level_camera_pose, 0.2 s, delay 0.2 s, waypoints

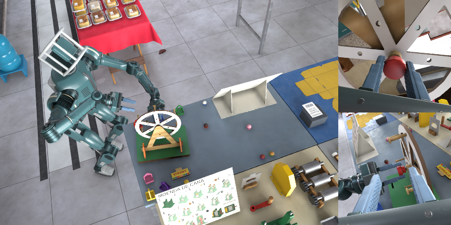R -320 1249 1017, 91 42 -2, -2 0 -100, 46. L -195 1384 1012, 12 2 -99, 78 -62 8, 32. Base. Camera 1631, -7 79 61, 100 9 0
R420812504591542498498500400046 L451846503512502401578438508032 B500500500

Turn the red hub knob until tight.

R420812504590543497497500400046 L451846503511502401566425506000
